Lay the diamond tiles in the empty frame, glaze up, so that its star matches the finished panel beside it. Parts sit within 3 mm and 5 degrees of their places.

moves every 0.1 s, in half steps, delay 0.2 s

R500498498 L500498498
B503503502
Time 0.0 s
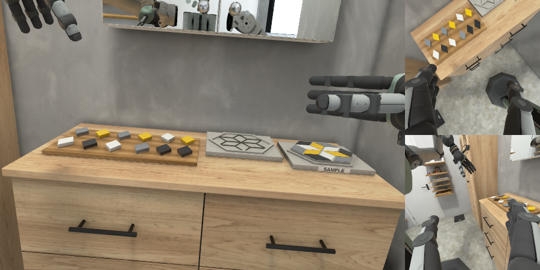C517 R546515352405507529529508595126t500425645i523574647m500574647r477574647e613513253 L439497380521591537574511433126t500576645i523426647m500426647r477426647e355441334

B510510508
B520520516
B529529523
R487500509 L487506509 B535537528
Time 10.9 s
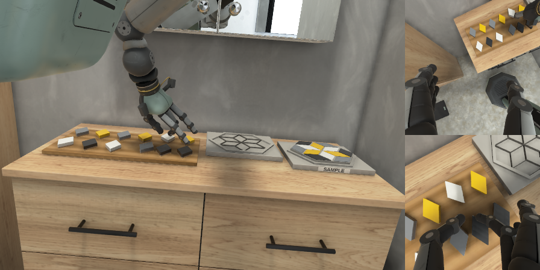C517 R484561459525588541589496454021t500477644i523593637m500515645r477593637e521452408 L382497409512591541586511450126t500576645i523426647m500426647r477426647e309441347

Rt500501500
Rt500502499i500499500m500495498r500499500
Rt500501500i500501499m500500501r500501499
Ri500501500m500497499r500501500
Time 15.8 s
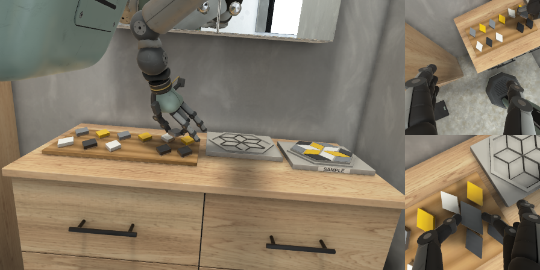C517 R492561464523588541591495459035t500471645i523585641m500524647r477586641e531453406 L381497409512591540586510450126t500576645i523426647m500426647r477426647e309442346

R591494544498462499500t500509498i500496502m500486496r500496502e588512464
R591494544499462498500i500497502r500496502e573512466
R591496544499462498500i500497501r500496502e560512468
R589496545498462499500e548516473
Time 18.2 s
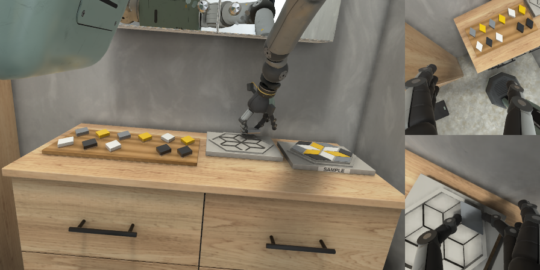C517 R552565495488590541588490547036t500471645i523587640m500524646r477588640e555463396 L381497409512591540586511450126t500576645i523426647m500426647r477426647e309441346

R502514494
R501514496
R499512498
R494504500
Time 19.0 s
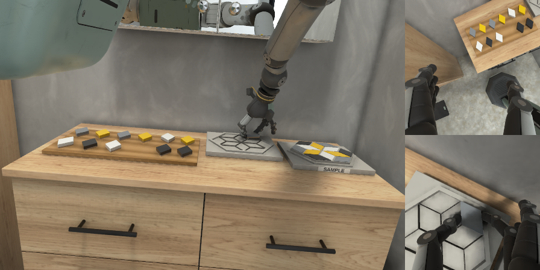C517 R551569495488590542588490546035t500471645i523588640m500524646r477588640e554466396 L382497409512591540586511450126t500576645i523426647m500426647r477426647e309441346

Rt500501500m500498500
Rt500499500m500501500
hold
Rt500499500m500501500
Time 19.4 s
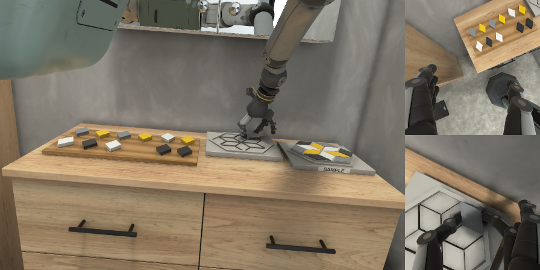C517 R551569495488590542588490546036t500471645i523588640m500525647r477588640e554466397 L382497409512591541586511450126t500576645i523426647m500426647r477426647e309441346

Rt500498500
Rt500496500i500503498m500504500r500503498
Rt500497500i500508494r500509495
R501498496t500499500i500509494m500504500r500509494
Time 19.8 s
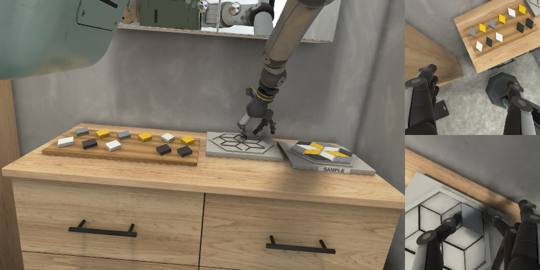C517 R551569495488590542588490546039t500469645i523588640m500526647r477588640e554466397 L381497409512591540586511450126t500576645i523426647m500426647r477426647e309441346

Ri500509493r500509493
R501496498i500507495
R501484498i500505496r500505496
R495470496t500499500m500502500
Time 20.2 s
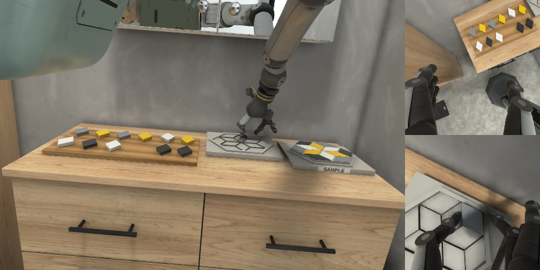C517 R551569495488590542588490546045t500467645i523597634m500530647r477595635e554466397 L382497409512591541586511450126t500576645i523426647m500426647r477426647e309441346

R471468493t500497500i500501499m500504500
R443476489501500502500r500504496
R416480487501498502500i500501499r500503497
R400482485501498502500i500502498r500503497
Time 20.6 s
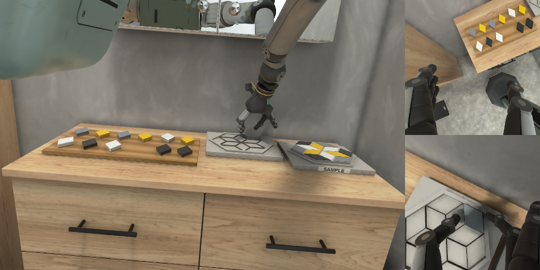C517 R547564494488590542588490546048t500466645i523601630m500532647r477600632e555460396 L382497409512591540586511450126t500576645i523426647m500426647r477426647e309441346

R390486484r500503498
R392488484501500502500
R392490484r500504497
R394492485501500502500i500503497r500502498e463490518
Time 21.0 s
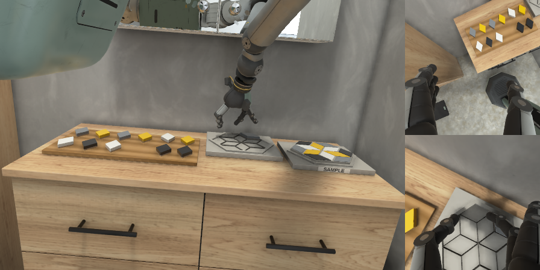C517 R525561491486589543588491547051t500465645i523601631m500534647r477600631e552456397 L381497409512591540586511450126t500576645i523426647m500426647r477426647e309441346

R394492485503498505500e458492521
R394494485e456498520
R394494485501500502500r500502498
R392496484501500502500r500503497
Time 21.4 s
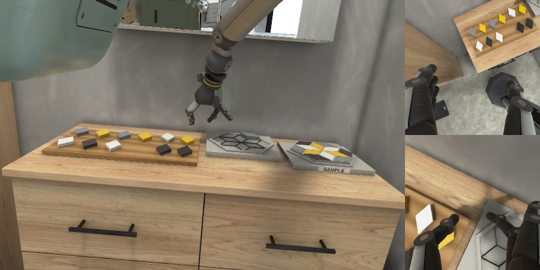C517 R501559489483588544588493547051t500465645i523601631m500534647r477601631e544454402 L381497409512591540586511450126t500576645i523426647m500426647r477426647e309441346

R394496485503498503500
R394498483503498503500
R394500483
R396500485501500502500
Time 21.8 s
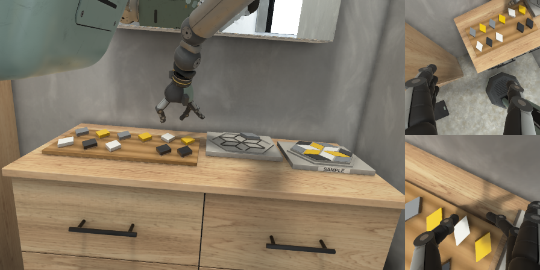C517 R477559486482587546588494548051t500465645i523601631m500534647r477600631e532455406 L381497409512591540586511450126t500576645i523426647m500426647r477426647e309441346

R394498485503500505500
R396500485
R394502485501498502500
R396504485503498503500
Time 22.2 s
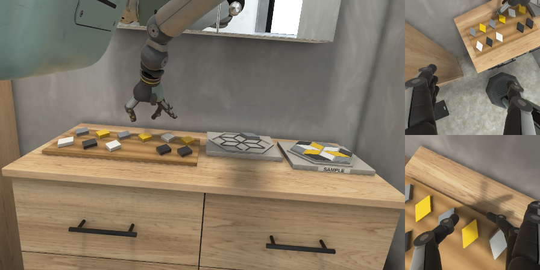C517 R453559483479586547588495548051t500465645i523601631m500534647r477600631e517458409 L381497409512591540586511450126t500576645i523426647m500426647r477426647e309441346

R396506483503500503500
R398506484
R402508485501500502500
R410510486503500505500
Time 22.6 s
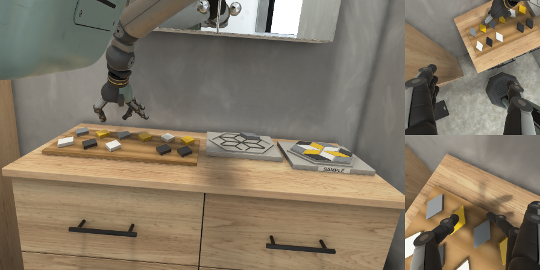C517 R429561480478585548588496548051t500465645i523601631m500534647r477600631e498463409 L381497409512591540586511450126t500576645i523426647m500426647r477426647e309441347

R430510489
R452510492
R477506493502498501500
hold
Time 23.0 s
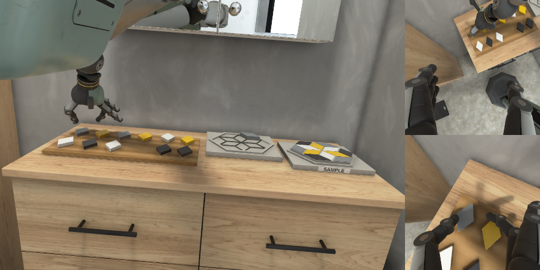C517 R411563478476584548588497548051t500465645i523601631m500534647r477600631e484468406 L381497409512591541586511450126t500576645i523426647m500426647r477426647e310441347

hold
hold
R506510495499504502500
R507524492499506502500
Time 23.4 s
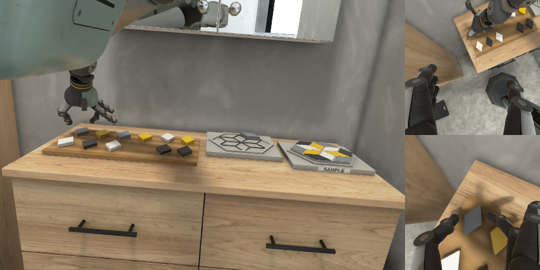C517 R409564477476584549587497549051t500465645i523601631m500534647r477600631e484469406 L381497409512591541586511450126t500576645i523426647m500426647r477426647e310441347

R506530493
R506528495502502501500t500501500i500502498m500498500r500502498
R505518497t500502500m500496499
R503512497t500505499i500500499m500491498r500501499
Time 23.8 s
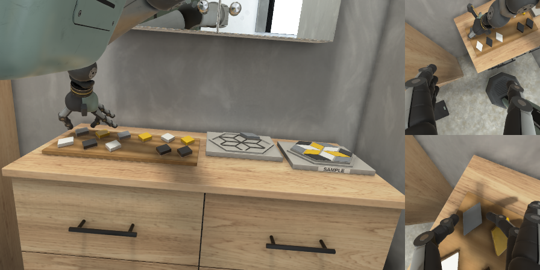C517 R409569477476584549589498546051t500465645i523601631m500534647r477600631e483473405 L381497409512591540586510450126t500576645i523426647m500426647r477426647e310441347

Rt500502500i500502498m500498500r500503497
Rt500503500m500496500r500503497
Rt500501501m500503501r500504496
Ri500504496m500499501r500504497
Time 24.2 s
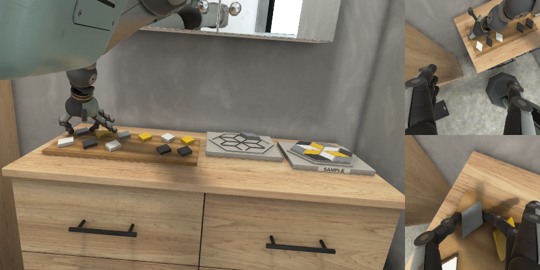C517 R409571476476583550589498546044t500467644i523598633m500529646r477599632e483474405 L381497409512591541586511450126t500576645i523426647m500426647r477426647e310441347

Rt500504500m500496500
Rt500508500m500492500
Rt500511500m500495500
Rt500512500m500495500
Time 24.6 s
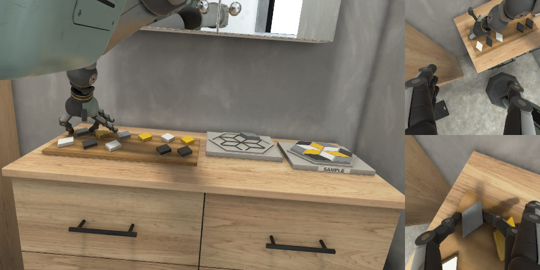C517 R409571476476583550589499546040t500468645i523598633m500526647r477602630e483474405 L381497409512591541586511450126t500576645i523426647m500426647r477426647e310441347

Rt500501500m500496499
Rt500503499i500502498m500490497r500497503
Rt500506498i500499501m500484495r500494505
R507500498t500508497i500496503r500494505
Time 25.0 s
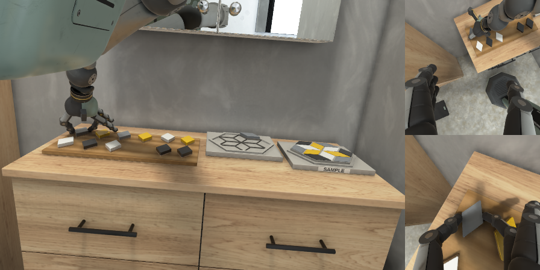C517 R409571476476583550589499546036t500471646i523598633m500525647r477602629e483474405 L381497409512591541586511450126t500576645i523426647m500426647r477426647e310441347

R505486497t500510497i500495504r500494505
R507468496501502498500i500494504r500494505
R529462494501506498500t500509498i500494504m500489497r500494505
R559470491501510498500t500506499i500497502m500493498r500494504
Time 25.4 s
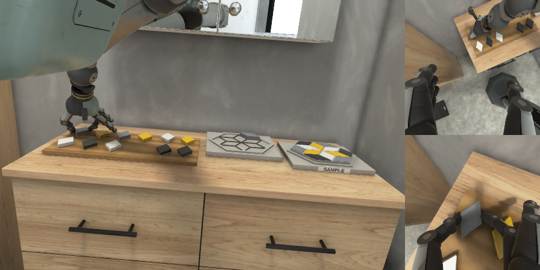C517 R410568477477583550589498545034t500471645i523593637m500523646r477596635e484471406 L381497410512591540586510450126t500576645i523426647m500426647r477426647e310441347

R584476490502516499500t500505499i500498501m500494498r500498501
R600480486502522499500r500501499
R607484486502522499500i500500499r500499500
R606486488502522499500i500499500m500491498r500498501
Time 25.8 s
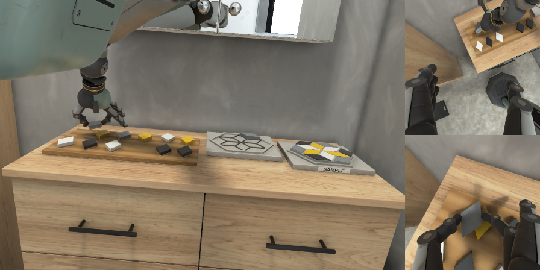C517 R427563474484583553594496534035t500470645i523588640m500524647r477591639e498465409 L381497409512591541586510450126t500576645i523426647m500426647r477426647e310441347

R605488485502522499500i500498501m500493498r500497502
R605490485502522499500m500491498r500496502
R607492486501524498500i500499501m500493498r500498501
R607494486501524498500
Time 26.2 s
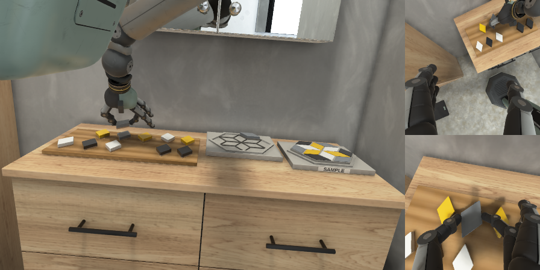C517 R447561472492582557598495520035t500470645i523587640m500524647r477589640e511462410 L381497409512591540586510450126t500576645i523426647m500426647r477426647e309441346

R607494486503522497500m500492498
R607494486503522497500i500501499m500493498
R604496487501522498500r500501499
R607496486501522498500
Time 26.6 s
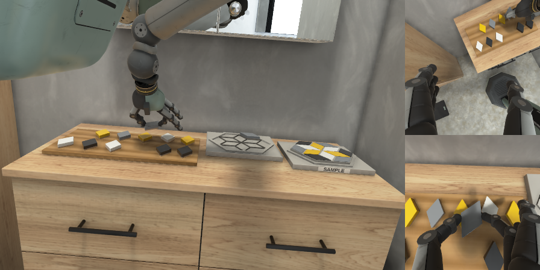C517 R474560469505581559600493501035t500470645i523587641m500524647r477587640e530459407 L381497409512591540586510450126t500576645i523426647m500426647r477426647e309441346

R606496488501522496500
R606498488501522496500e548492481
R604500487502522499500
R607500486502524499500
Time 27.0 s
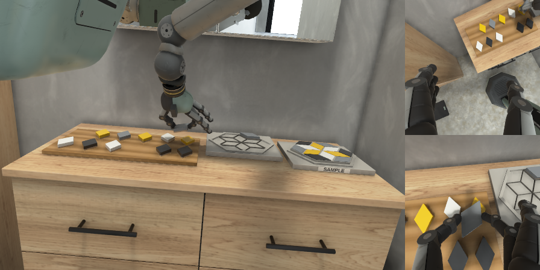C517 R497559467516580557598491484035t500470645i523588640m500524647r477588640e542457402 L381497409512591540586510450126t500576645i523426647m500426647r477426647e309441346

R607500486501524496500
R604500487501522496500
R606502488501522496500
R602504487501522496500e545516468
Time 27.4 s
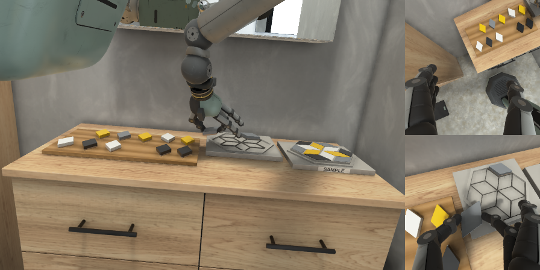C517 R521560464528579554594490467035t500470645i523588640m500524647r477588640e554457396 L381497409512591540586510450126t500576645i523426647m500426647r477426647e309441346

R598506488501522496500e542522471
R591508488501522498500
R571506492501518498500
R550506494501514498500
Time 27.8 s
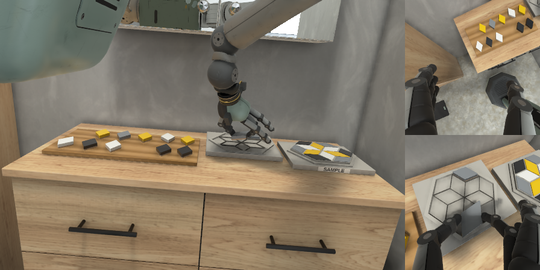C517 R542561462538578549587488452035t500470645i523588640m500524647r477588640e564460389 L382497409512591541586511450126t500576645i523426647m500426647r477426647e309442346

R525512495501508498500
R507514498
R499510498
hold
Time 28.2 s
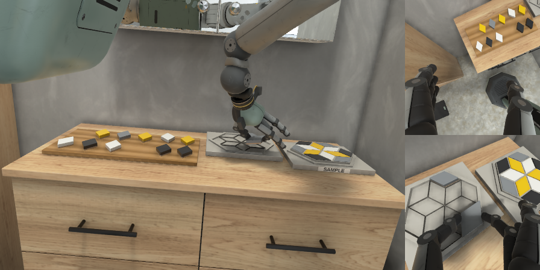C517 R550564461542578547583487446035t500470645i523588640m500524647r477588640e565461388 L382497409512591541586511450126t500576645i523426647m500426647r477426647e309442346

R501498498
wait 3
R499498498
hold
R499498498
hold
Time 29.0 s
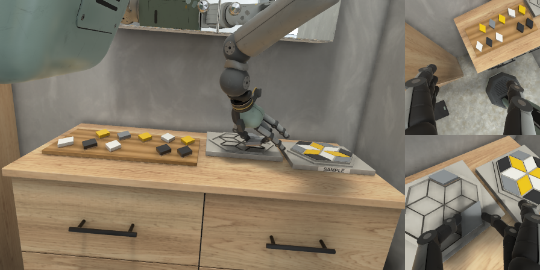C517 R549565461542578547583487446035t500470645i523588640m500524647r477588640e565462389 L381497409512591540586511450126t500576645i523426647m500426647r477426647e309442346

hold
R502502501
R503506503
R506510502
R504514499
R502514499
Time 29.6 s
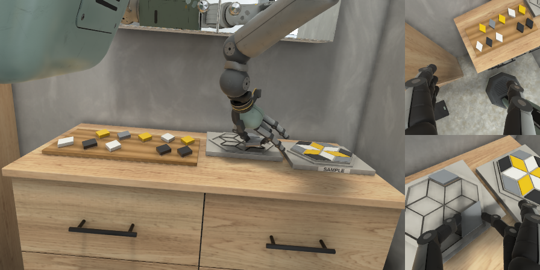C517 R550566462542578547583487446035t500470645i523588640m500524647r477588640e565463389 L381497409512591541586511450126t500576645i523426647m500426647r477426647e309442346

R501512498
R495506494
R492500493
hold
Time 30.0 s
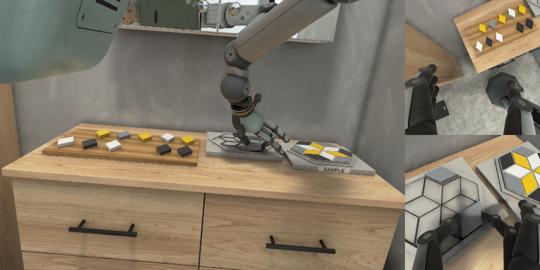C517 R550569462542578547583487446035t500470645i523588640m500524647r477588640e564465389 L382497409512591540586511450126t500576645i523426647m500426647r477426647e309442346

hold
R499498498
hold
Rt500503499m500495499
Rt500501500m500498500
Rt500499500m500501500
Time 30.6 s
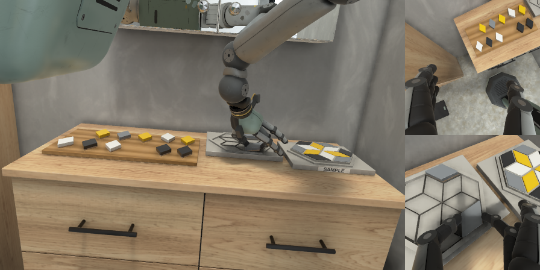C517 R549569461542578547583487446036t500471645i523588640m500524647r477588640e564465389 L382497409512591541586511450126t500576645i523426647m500426647r477426647e309442346

hold
Rt500499500
Rt500498500m500501500
Rt500496500m500503500
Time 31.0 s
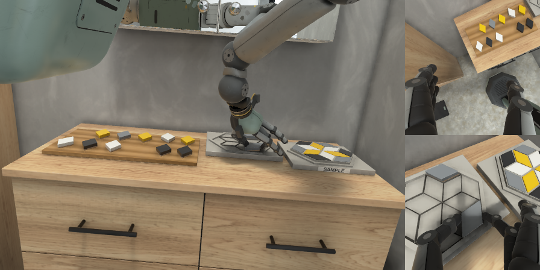C517 R549569461542578547583487446038t500470645i523588640m500526647r477588640e564465390 L381497409512591540586511450126t500576645i523426647m500426647r477426647e309442346

Rt500497500
Rt500499500i500503498m500503500r500503498
Ri500508495m500503500r500508495
R501496498i500510493r500511493
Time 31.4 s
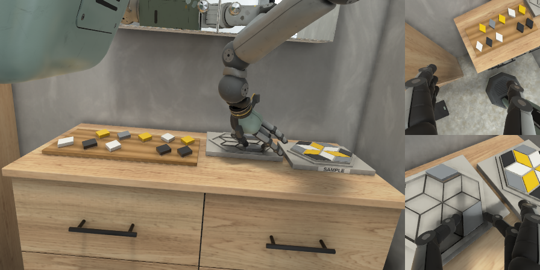C517 R549569461542578547583487446043t500467645i523588640m500528647r477588640e564465390 L381497409512591540586511450126t500576645i523426647m500426647r477426647e309442346

R501484498i500510493r500511493
R497470497500502500500t500499500i500508494m500502500r500507494
R476466491499502502500t500497500m500504500r500504497
R451466483499504504500r500503497
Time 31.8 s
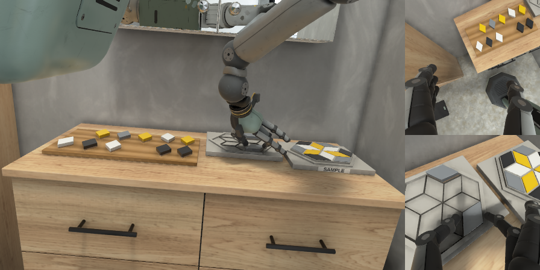C517 R549567461542578547583487446045t500467645i523599633m500531647r477600632e564463389 L381497409512591540586511450126t500576645i523426647m500426647r477426647e309442346

R425470478499504504500i500501499
R408476472500506506500e449492537
R400486470500506506500e437494544
R398490469498506506500e419480549
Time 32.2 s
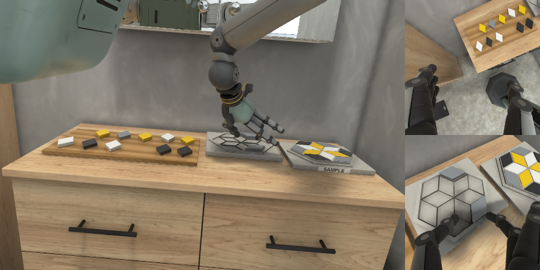C517 R536560458541579545582490444051t500465645i523602630m500534647r477600632e558461394 L382497409512591541586511450126t500576645i523426647m500426647r477426647e309442346

R399498468498506506500i500502498e403470550
R402502471498506506500e402470542
R409510470498506508500e409484533
R418514473500506508500e417492525
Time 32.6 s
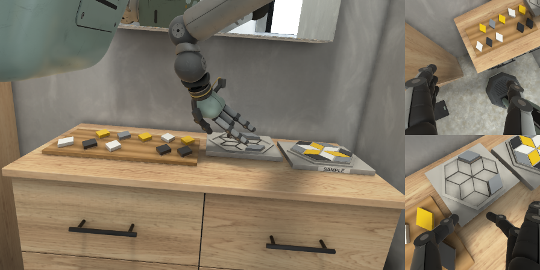C517 R514559451539581543580494440052t500465645i523601631m500534647r477600632e539456404 L381497409512591540586511450126t500576645i523426647m500426647r477426647e309441346

R437518479500506506500e432498517
R458518485499504504500e453508511
R480512492e475508505
R495504496499500502500
